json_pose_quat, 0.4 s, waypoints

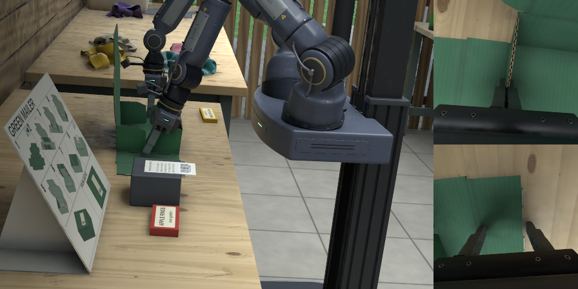R 453 -318 15, 1 7 -100, -4 -100 -7, 70. L 475 61 18, 39 -1 -92, 0 -100 1, 3. Base. Camera 566 1884 637, -14 -94 -31, -99 12 9
{"right": {"position": [0.453, -0.318, 0.015], "rotation": [0.033, -0.999, 0.021, -0.002], "gripper": 0.070}, "left": {"position": [0.475, 0.061, 0.018], "rotation": [0.003, 0.980, -0.001, 0.198], "gripper": 0.003}, "base": [0.000, 0.000, 0.000]}

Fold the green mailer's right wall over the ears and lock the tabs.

{"right": {"position": [0.454, -0.306, 0.021], "rotation": [0.035, -0.999, 0.021, -0.002]}, "left": {"position": [0.474, 0.062, 0.010], "rotation": [0.002, 0.980, 0.000, 0.200], "gripper": 0.000}}
